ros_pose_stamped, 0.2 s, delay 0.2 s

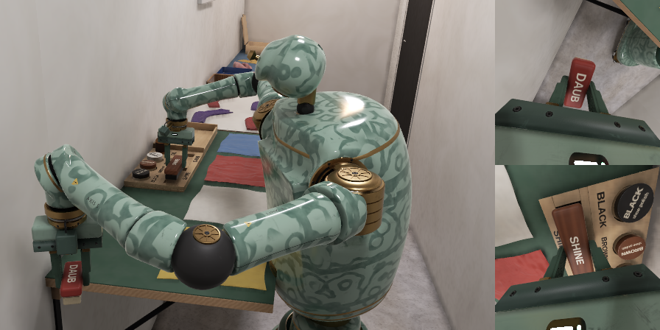R 332 -574 63, 1 0 -100, 94 -33 1, 43. L 594 167 137, 0 0 -100, -100 0 0, 35. Base. Camera 494 976 674, -24 -90 -36, -97 23 6
right_pose: {position: {x: 0.3321, y: -0.5744, z: 0.0631}, orientation: {x: 0.816, y: 0.578, z: 0.006, w: 0.003}}
right_gripper: {position: 0.0434}
left_pose: {position: {x: 0.5935, y: 0.1668, z: 0.1370}, orientation: {x: 0.705, y: -0.709, z: 0.000, w: 0.003}}
left_gripper: {position: 0.0351}
base: {forward: 0.0000, left: 0.0000, turn_left: 0.000}

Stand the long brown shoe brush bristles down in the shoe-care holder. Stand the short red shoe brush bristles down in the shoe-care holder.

right_pose: {position: {x: 0.3320, y: -0.5731, z: 0.0526}, orientation: {x: 0.816, y: 0.578, z: 0.006, w: 0.003}}
right_gripper: {position: 0.0388}
left_pose: {position: {x: 0.5935, y: 0.1668, z: 0.1371}, orientation: {x: 0.705, y: -0.709, z: 0.000, w: 0.003}}
left_gripper: {position: 0.0302}
